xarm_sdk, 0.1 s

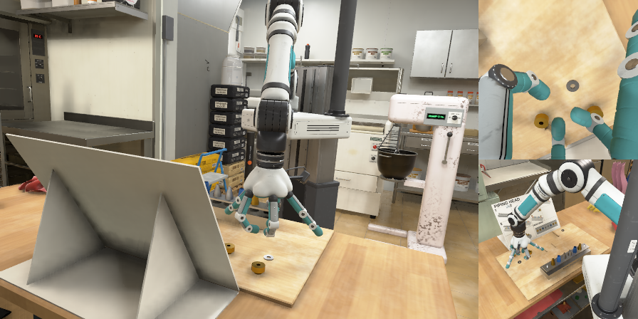R 427 494 64, 0 0 -100, 82 57 0, 35, tips 0 -29 133, 111 -36 131, 14 19 132, -14 19 132, -112 -36 130. Base. Camera 830 1071 361, -48 -85 -19, -87 48 6
arm.set_servo_cartesian([427.4, 494.0, 63.8, -179.8, 0.2, 124.5])
arm.set_gripper_position(188)
arm.move_thumb(0.0, -29.3, 132.7)
arm.move_index(110.9, -36.3, 131.0)
arm.move_middle(13.8, 19.1, 131.7)
arm.move_ring(-13.8, 19.2, 132.0)
arm.move_little(-111.7, -36.1, 130.3)
base.move(0.0, 0.0, 0.0)

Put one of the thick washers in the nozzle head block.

arm.set_servo_cartesian([429.0, 510.8, 46.5, -179.9, 0.1, 124.5])
arm.set_gripper_position(153)
arm.move_thumb(0.0, -23.3, 130.8)
arm.move_index(110.9, -36.3, 130.0)
arm.move_middle(11.9, 16.1, 130.7)
arm.move_ring(-11.8, 16.2, 131.0)
arm.move_little(-110.7, -36.1, 130.3)
base.move(-0.1, 0.0, 0.0)
